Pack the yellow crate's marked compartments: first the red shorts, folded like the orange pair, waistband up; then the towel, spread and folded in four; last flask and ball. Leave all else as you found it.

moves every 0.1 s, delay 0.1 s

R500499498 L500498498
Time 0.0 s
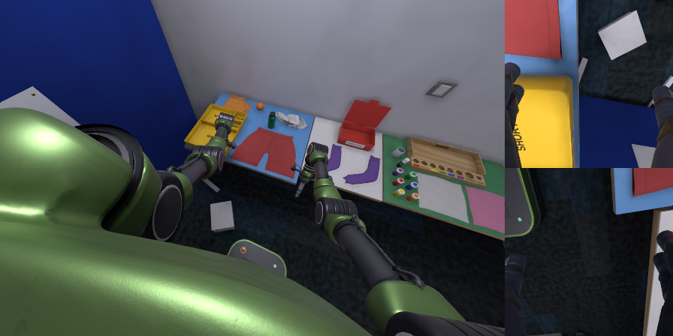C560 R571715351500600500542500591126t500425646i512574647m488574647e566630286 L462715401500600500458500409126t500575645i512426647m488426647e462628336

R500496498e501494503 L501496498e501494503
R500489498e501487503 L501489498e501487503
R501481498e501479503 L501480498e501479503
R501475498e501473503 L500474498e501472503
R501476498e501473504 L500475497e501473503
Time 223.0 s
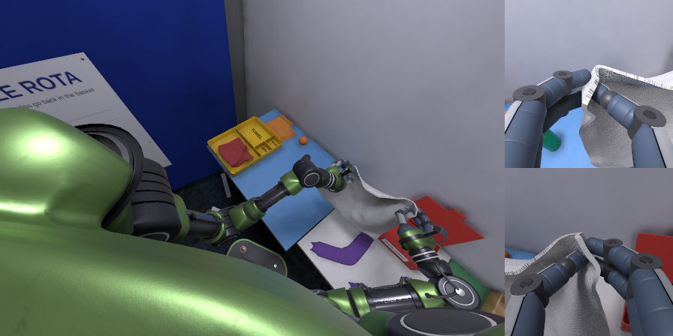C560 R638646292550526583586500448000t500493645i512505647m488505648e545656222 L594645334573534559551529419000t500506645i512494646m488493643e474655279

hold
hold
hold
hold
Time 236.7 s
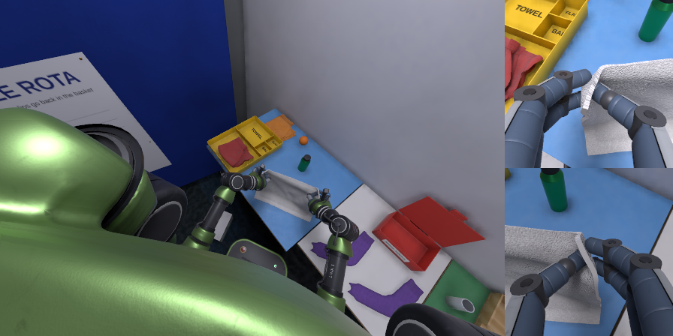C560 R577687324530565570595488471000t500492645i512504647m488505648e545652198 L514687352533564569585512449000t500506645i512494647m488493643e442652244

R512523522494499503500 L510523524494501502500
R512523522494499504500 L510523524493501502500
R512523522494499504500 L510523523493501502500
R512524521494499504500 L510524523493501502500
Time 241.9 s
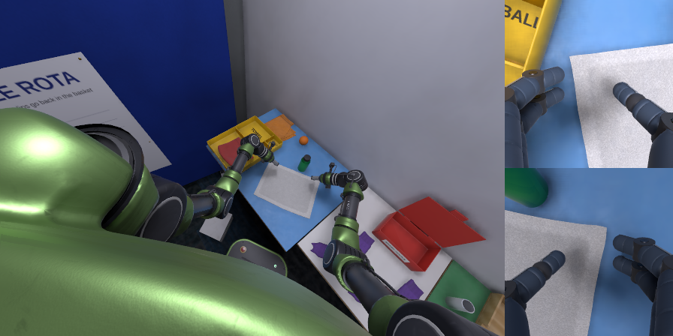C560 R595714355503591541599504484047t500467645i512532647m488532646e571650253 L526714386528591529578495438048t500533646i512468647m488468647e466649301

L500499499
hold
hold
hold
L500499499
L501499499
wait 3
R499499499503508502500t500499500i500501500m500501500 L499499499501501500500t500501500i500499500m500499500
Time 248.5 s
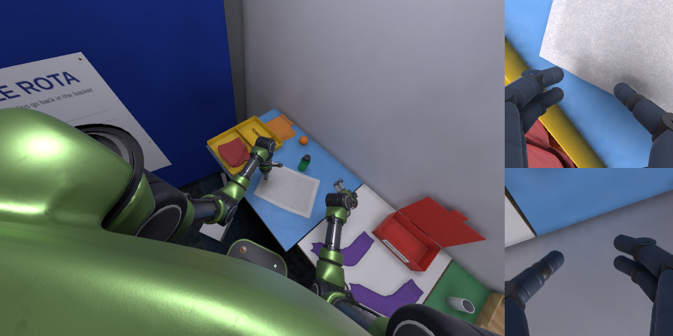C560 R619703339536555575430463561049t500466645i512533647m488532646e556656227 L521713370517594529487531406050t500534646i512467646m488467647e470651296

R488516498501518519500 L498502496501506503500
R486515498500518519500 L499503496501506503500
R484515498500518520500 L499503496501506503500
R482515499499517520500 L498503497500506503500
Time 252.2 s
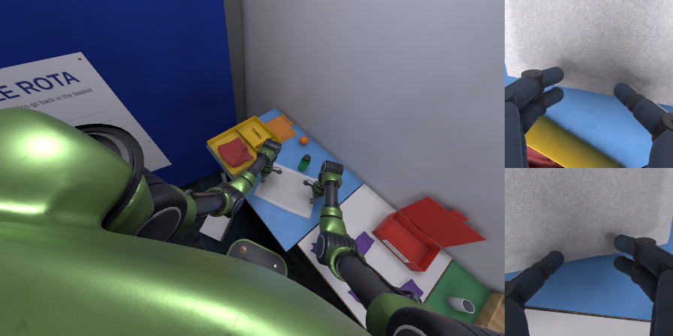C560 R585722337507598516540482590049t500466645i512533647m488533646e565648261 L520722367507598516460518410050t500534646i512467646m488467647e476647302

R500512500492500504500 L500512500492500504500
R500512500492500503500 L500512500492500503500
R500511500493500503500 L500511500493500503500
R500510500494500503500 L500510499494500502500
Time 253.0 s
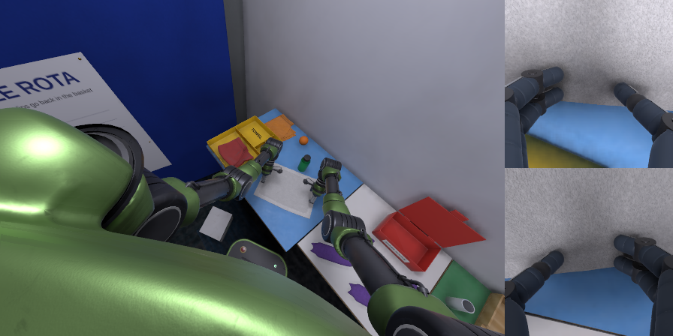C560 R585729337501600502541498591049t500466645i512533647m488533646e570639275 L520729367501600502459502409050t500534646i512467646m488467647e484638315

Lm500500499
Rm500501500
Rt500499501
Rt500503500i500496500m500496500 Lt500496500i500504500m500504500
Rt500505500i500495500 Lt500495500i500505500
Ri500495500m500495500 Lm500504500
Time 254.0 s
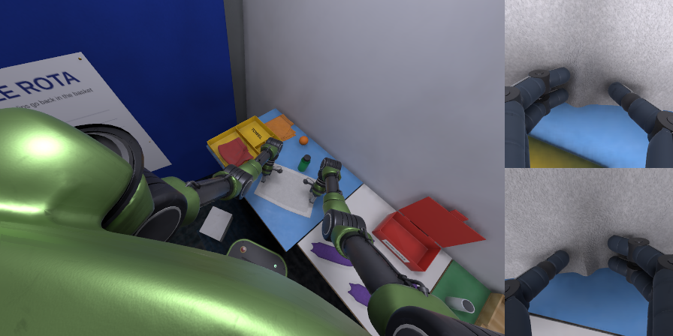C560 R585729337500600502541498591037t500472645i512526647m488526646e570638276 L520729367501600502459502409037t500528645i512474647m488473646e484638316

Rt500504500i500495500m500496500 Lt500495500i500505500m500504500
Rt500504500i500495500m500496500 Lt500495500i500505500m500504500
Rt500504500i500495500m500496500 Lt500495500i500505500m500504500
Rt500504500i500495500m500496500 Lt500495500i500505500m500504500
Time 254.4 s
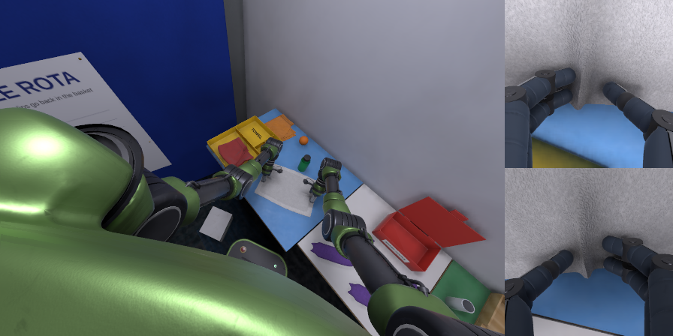C560 R585729337500600502541498591028t500476645i512521647m488521646e570638276 L520729367501600502459502409027t500522645i512479647m488477646e484638316

Rt500504500i500495500m500496500 Lt500495500i500505500m500504501
Rt500504500i500495500m500496500 Lt500495500i500505500m500504501
Rt500504500i500495500m500496500 Lt500495500i500505500m500504500
Rt500504500i500495500m500496500 Lt500495500i500505500m500505500
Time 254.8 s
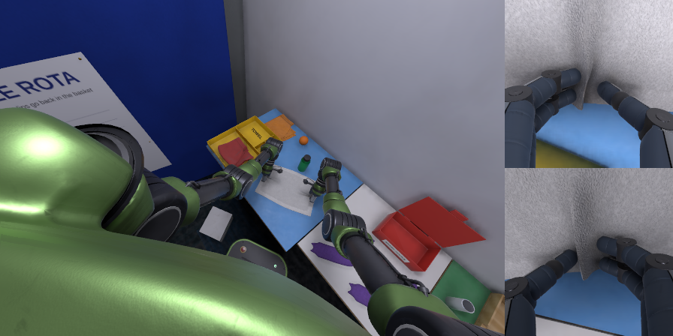C560 R585729337500600502541498591018t500481645i512516647m488517646e570638276 L520729368501600502459502409017t500517645i512484647m488481647e484638315

Rt500504501i500495500m500496501 Lt500495500i500505500m500505500
Rt500504501i500495500m500496501 Lt500495500i500505500m500505500
Rt500504500i500494500m500495500 Lt500495500i500506500m500506500
Rt500506500i500494500m500494500 Lt500495500i500506500m500506500
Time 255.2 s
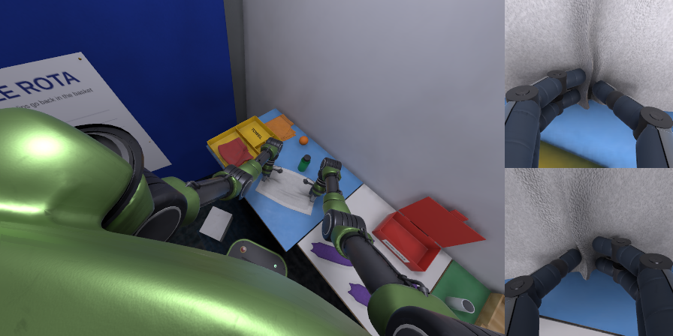C560 R585729338500600502541498591010t500484646i512512647m488513647e570638276 L520729368501600502459502409008t500512646i512489647m488486647e484638315

Ri500493499m500494499 Lt500494500i500507500m500506500
Rt500506500i500492499m500494500 Lt500499499i500508499m500507499
Rt500500499m500493499 Li500503499m500508499
Rt500500499i500497498m500492499 Lm500508499
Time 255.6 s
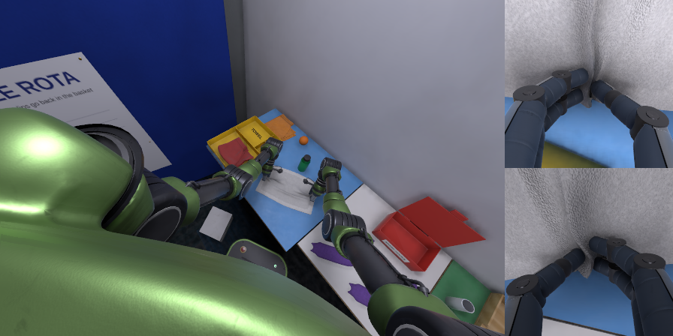C560 R585728338500600502541498591004t500488646i512508648m488509648e570638276 L520728368501600502459502409004t500512647i512492648m488489648e484638316

Rm500491498 Lm500508499
Rt500506498i500493497m500494497 Lt500493497i500507497m500506497
Rt500515494i500487495m500489494 Lt500485493i500514494m500512494
Rt500523489i500481492m500483491 Lt500477488i500520490m500518490
Rt500524488i500480490m500481490 Lt500476487i500521490m500519490
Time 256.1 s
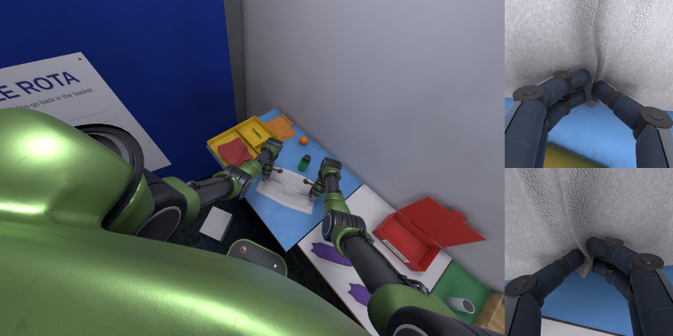C560 R585728338500600502541498591001t500488645i512506647m488506647e570638276 L520728368501600502459502409002t500512645i512493647m488492647e484638315

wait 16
R500499498501500499500 L499499498501500500500
R500496498503500498500 L499496499503500499500
R500492499505500497500 L499492499505500498500
R500489500507500496500 L500488500507500497500
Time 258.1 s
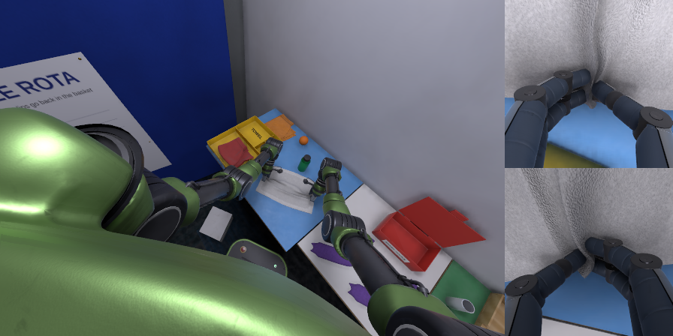C560 R585728338501600503541497591000t500489645i512505647m488506647e570639275 L520728367501600503459503409001t500511645i512494647m488492647e484639314

R500485501508500496500 L500485500508500496500
R500483500509500496500 L500483500509500496500
R500482501510500496500 L501482501510500496500
R501481501510500495500 L501481502510500495500
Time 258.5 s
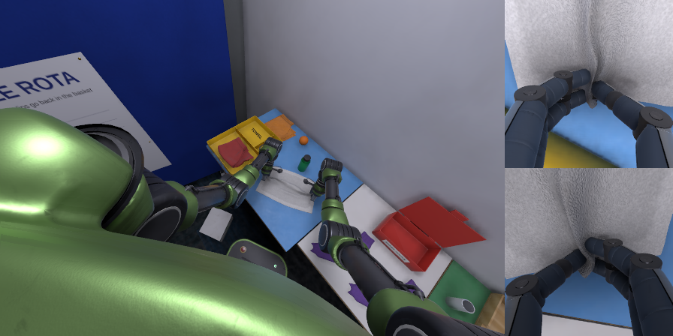C560 R585724338505599511541488591000t500489645i512505647m488506647e567644267 L520724368505599511460512409001t500511645i512493647m488492647e479644307

R501480502511500495500 L501480502511500495500
R502479502511500495500 L500479502511500495500
R502478502511500495500 L500478502512500495500
R502478502512500495500 L501478503512500495500
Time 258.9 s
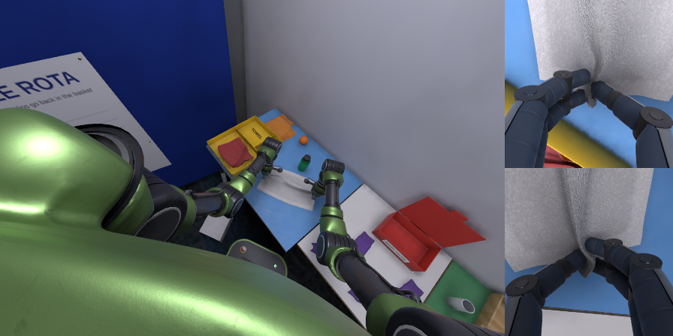C560 R585718339510597522540476589000t500490645i512505647m488506647e565648260 L521718369510597522460524411001t500511645i512493648m488492647e475648301

R502478503512500494500 L501478503512500495500
R502478503512500494500 L501478504512500495500
R502478504511500495500 L501478504511500495500
R502478504510500496500 L501478504510500495500
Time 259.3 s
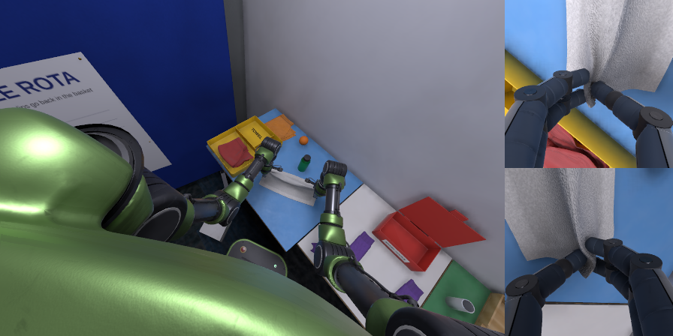C560 R586712341515593534538463585000t500490644i512505647m488506647e563651253 L521712371515593534462537415001t500511645i512493648m488492647e472651295

R502479504508500496500 L501479504508500496500
R503480504507500497500t500521489 L502480505507500497500
R503481504506500497500 L502481505506500497500i500521489
R503482504505500498500 L502482505505500498500
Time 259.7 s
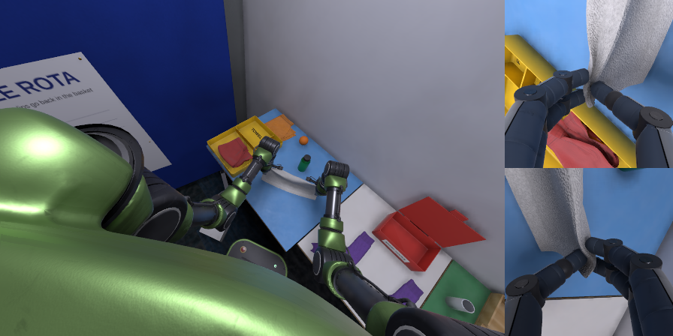C560 R587705343519588543536453581000t500490644i512505647m488506647e562652249 L522705373519588543464547419001t500510644i512493648m488492647e470652291

R502483504505500498500 L501483504505500498500
R502485504504500498500 L501485504505500498500
R501487503504500498500 L501487503504500498500
R501489503503500498500 L501488503503500498500
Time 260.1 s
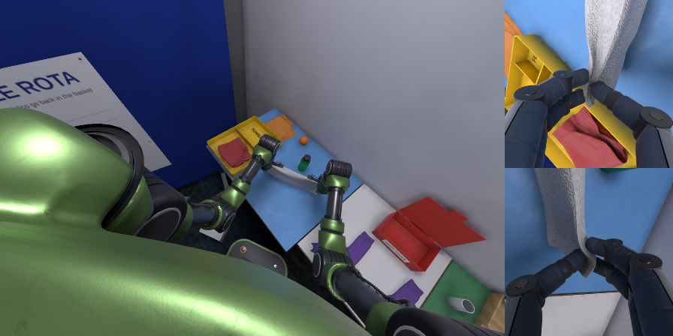C560 R588700344521586547535448578000t500490644i512505647m488506647e561652248 L523700374521586547465552422001t500510644i512493648m488492647e469652290

R501492502 L501492502502500499500
hold
hold
hold
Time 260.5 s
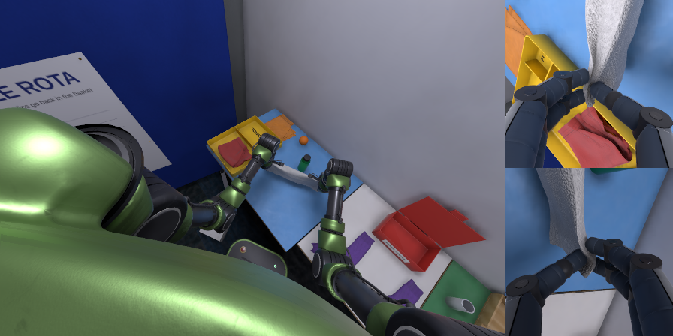C560 R589697345522584549534446577000t500490644i512505647m488506647e561652248 L523697375522584549466554423001t500510644i512493648m488492647e469652290

hold
L499499499
hold
hold
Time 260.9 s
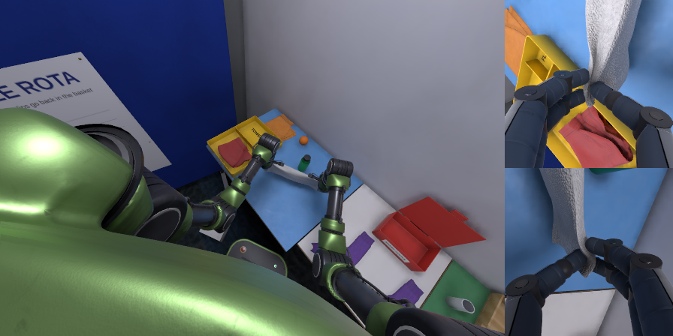C560 R589697345522584549534446577000t500490644i512505647m488506647e561652248 L523697375522584550466554423001t500510644i512493648m488492647e469652290

hold
hold
hold
hold
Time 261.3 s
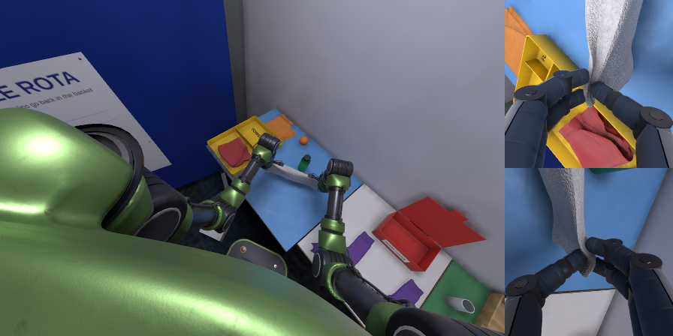C560 R589697345522584549534446577000t500490644i512505647m488506647e561652248 L523697375522584550466554423001t500510644i512493648m488492647e469652290

hold
hold
hold
hold
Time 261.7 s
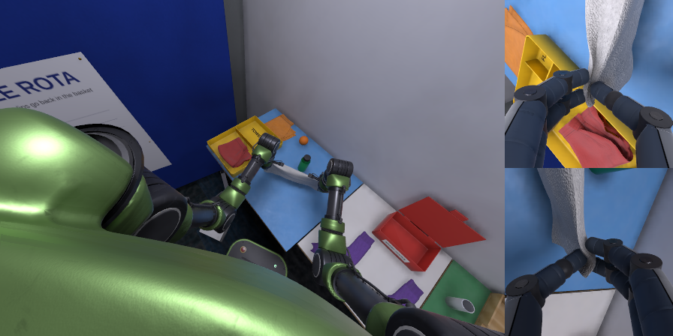C560 R589697345522584549534446577000t500490644i512505647m488506647e561652248 L523697375522584550466554423001t500510644i512493648m488492647e469652290

hold
hold
hold
hold
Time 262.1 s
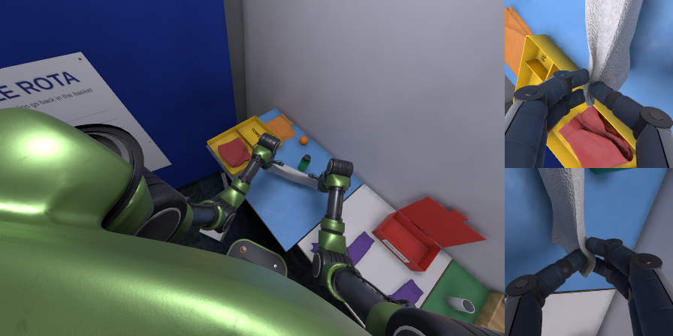C560 R589697345522584549534446577000t500490644i512505647m488506647e561652248 L523697375522584550466554423001t500510644i512493648m488492647e469652290

hold
hold
hold
hold
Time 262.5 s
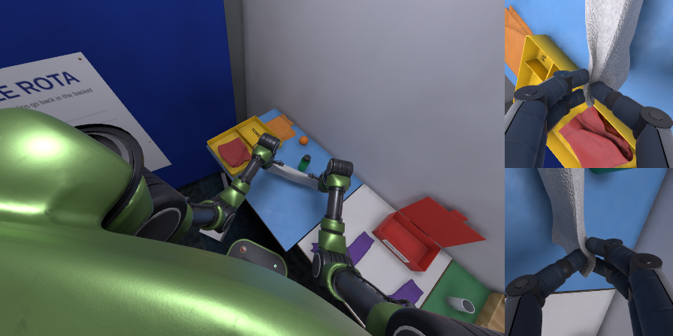C560 R589697345522584549534446577000t500490644i512505647m488506647e561652248 L523697375522584550466554423001t500510644i512493648m488492647e469652290

hold
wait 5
R498501496501500500500 L498501496501500499500
R496503492502500499500 L497503492502500499500
R495506488503500499500 L495506489503500499500
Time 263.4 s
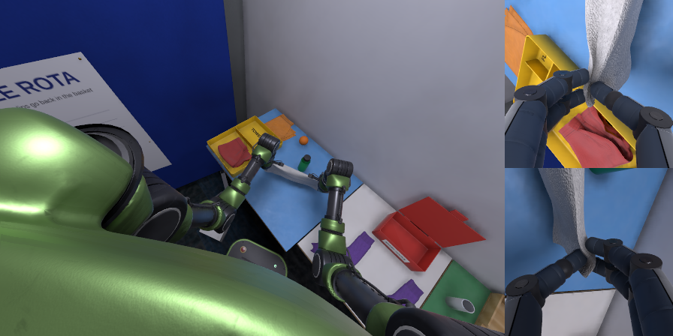C560 R589697345522584550534446577000t500490644i512505647m488506647e561652248 L523697375523584550466555424001t500510644i512493648m488492647e469652290

R494508486504500498500 L494508486504500498500
R493510485505500498500 L493509484505500498500
R492511484505500498500 L492511483505500498500
R492512482505500498500 L492512482505500498500
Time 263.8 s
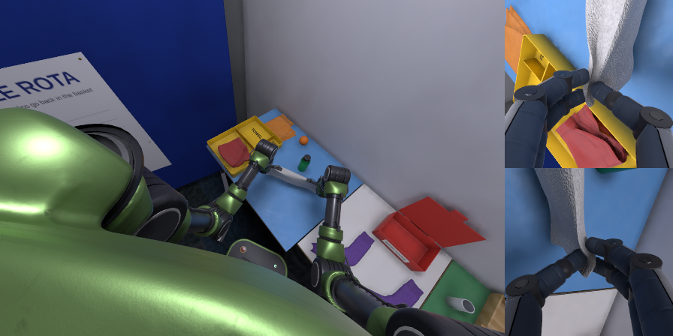C560 R587700341524581553533442574000t500490644i512505647m488506647e560654242 L521700371524581553467558426001t500510644i512493648m488492647e465654285

R492513481505500498500 L491513481505500498500
R491514480505500498500 L491514480505500498500
R491514479505500498500 L491514479504500498500t500478489
R490515478504500498500 L490515478504500498500
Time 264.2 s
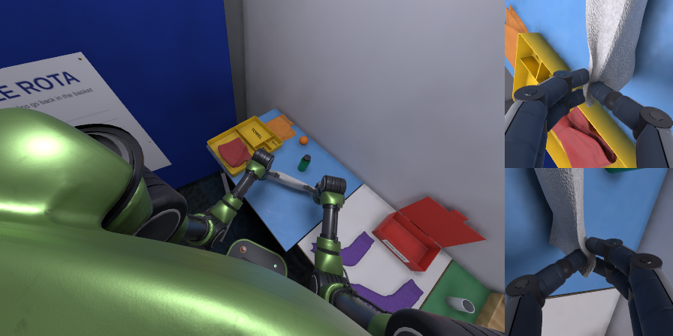C560 R584704336526578557532437571000t500490644i512505647m488506647e557655233 L519704366525578558468563429001t500510644i512493648m488491647e461655277

R490516478504500498500 L490516478504500498500
R490517478504500498500 L490517478504500498500
R490518479 L490518479504500498500
R491518479503500499500 L490518479
